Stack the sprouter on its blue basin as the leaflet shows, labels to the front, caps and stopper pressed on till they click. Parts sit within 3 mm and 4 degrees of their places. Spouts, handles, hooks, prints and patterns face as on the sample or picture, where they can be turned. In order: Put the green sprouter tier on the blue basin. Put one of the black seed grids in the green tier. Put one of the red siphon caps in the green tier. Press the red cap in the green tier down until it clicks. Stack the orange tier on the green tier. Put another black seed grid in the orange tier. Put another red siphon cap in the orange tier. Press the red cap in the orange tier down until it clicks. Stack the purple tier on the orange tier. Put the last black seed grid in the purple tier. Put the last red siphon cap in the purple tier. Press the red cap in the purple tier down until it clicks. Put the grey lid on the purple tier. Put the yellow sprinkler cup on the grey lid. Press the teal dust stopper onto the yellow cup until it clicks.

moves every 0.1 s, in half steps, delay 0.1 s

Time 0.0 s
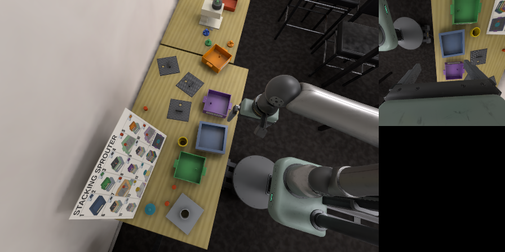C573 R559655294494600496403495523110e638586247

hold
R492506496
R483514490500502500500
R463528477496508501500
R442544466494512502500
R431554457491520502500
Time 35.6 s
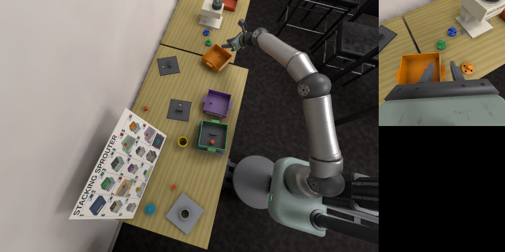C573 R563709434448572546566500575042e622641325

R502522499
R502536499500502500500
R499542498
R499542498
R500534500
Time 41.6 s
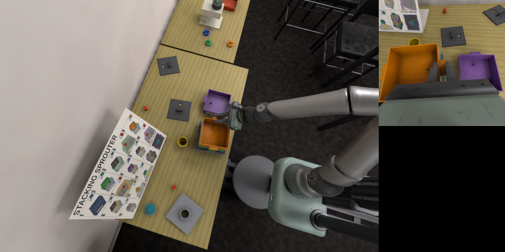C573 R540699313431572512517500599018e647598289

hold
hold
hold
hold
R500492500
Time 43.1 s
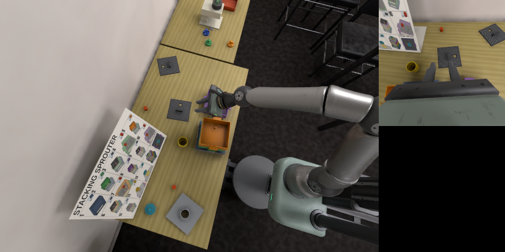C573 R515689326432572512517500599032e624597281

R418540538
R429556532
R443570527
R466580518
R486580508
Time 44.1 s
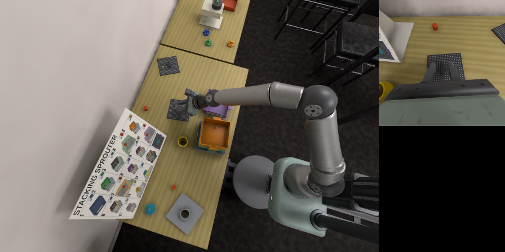C573 R495716335431572511516500599032e602620300

hold
R500500500
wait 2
R500506500
R500516500
R500528500
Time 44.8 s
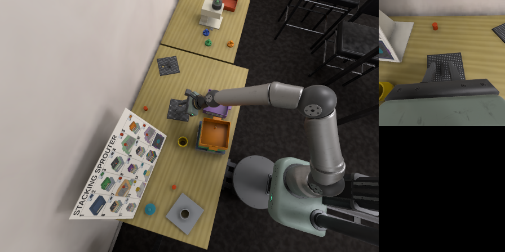C573 R495717335431572511516500599032e602620301

R500536500
R500534500
R501528502
R500518500
R500508500
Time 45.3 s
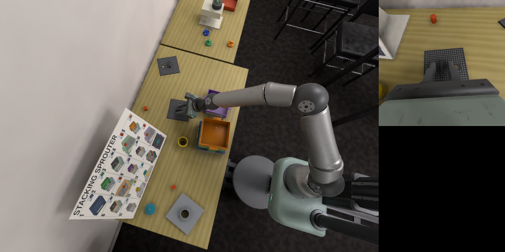C573 R495725335431572511516500599032e602626306

R500502500
hold
R500500500500500500468
R500500500
hold
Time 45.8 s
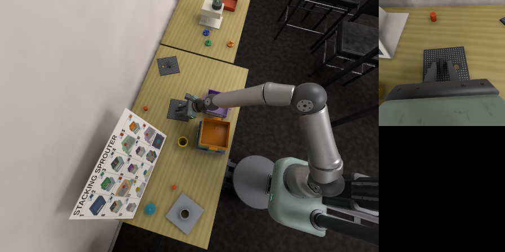C573 R495726335431572511516500599011e602626306

hold
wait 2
R500484500
R500466500
R500436500
R499412498
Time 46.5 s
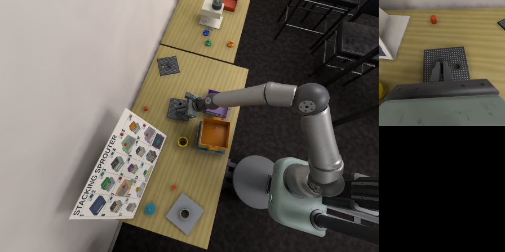C573 R495723335431572511516500599007e602624304

R503396498e510442443
R507396492e517444443
R517400480e526442441
R530408463
R545424450
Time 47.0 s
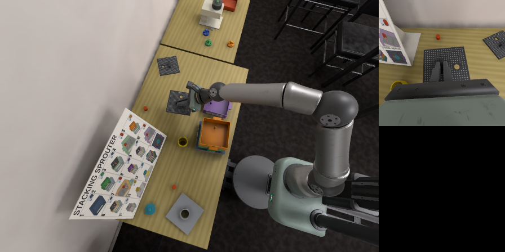C573 R497696333431572511516500599007e606608289

R556440438
R566456431
R571472428
R574486425
R577496426
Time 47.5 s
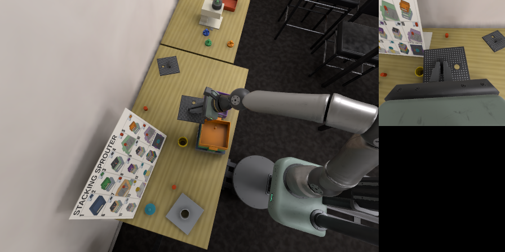C573 R513680316431572512516500599007e622593271

R579508429
R577518433
R567530443
R554538455500502500500
R531534477
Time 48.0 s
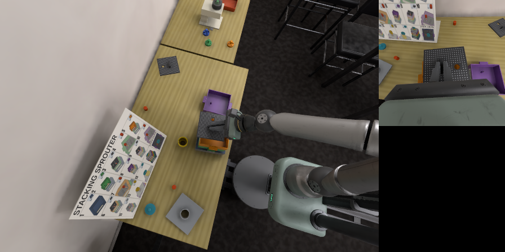C573 R534683297431572512516500599007e636587253

R511524492499500498500
R502516499
hold
hold
hold
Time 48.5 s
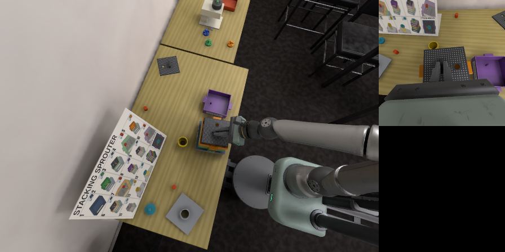C573 R538689294432572512517500599007e636587252

R500508500
R500516500
R499524498
R500530497
R500532500
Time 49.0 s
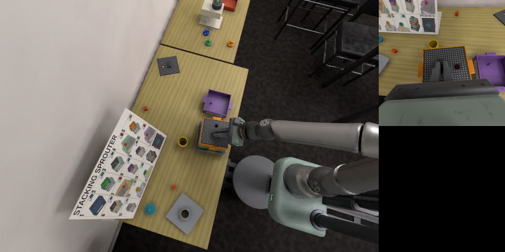C573 R538693294432572512517500599007e635587255

R501532502
R500528500
R500524500
R500516500
R501510502
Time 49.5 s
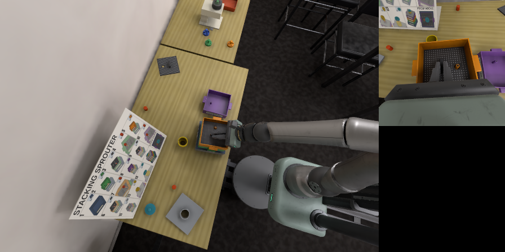C573 R538701294432572512517500599007e631589262

R500506500
hold
hold
R500502500500500500515
R500504500
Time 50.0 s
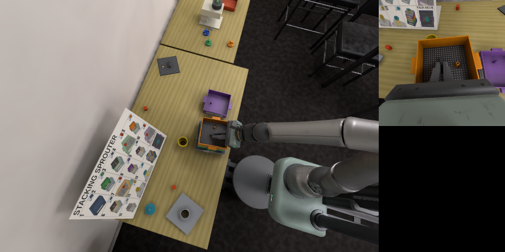C573 R538702294432572512517500599007e630589262

hold
hold
R500498500
R500490500e511498502
R500480500
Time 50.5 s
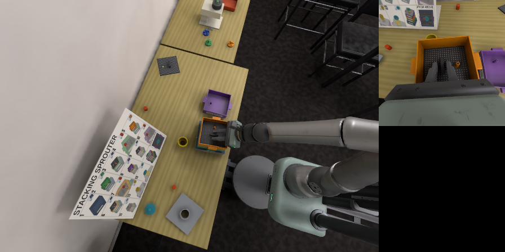C573 R538701294431572512517500599022e630589262

R498462501
R497444500
R477444512501502502500
R444454529501504502500
R416470542500508503500
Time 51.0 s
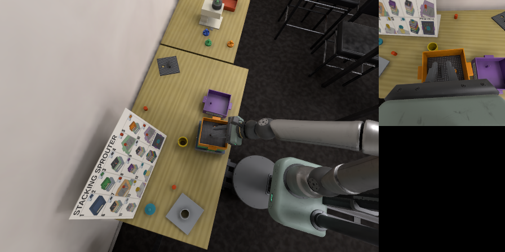C573 R534689295431571513518499598022e636587257

R407482549500510503500e445520550
R400494549500508503500
R398502550501510504518
R400508549501510504500
R401512548502510503500
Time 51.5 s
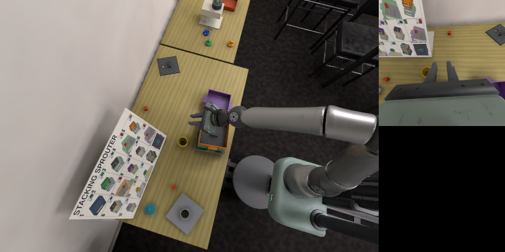C573 R508687309430569519526500596038e619593268

R402516550502510503500
R401520548501510504500
R402522550501510504500
R401526548502508503500
R404532548502510503500
